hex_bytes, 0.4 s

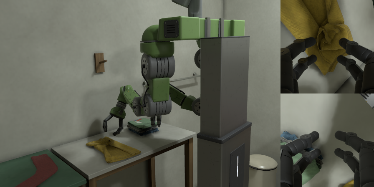R 77 490 1504, 0 100 0, -18 0 -98, 27, tips 18 -21 146, 18 21 146, -18 21 147, -18 -21 147. L -195 505 1439, -41 85 -34, -87 -47 -12, 40, tips 19 28 146, 18 -28 147, -18 -28 146, -18 28 147. Base. Camera 579, -1 20 98, 100 4 0

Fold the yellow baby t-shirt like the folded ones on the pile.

800800800800800800CA280080080080080080080080080080080080080580D80A800800800B00800800800800800800800800800800800800800800800
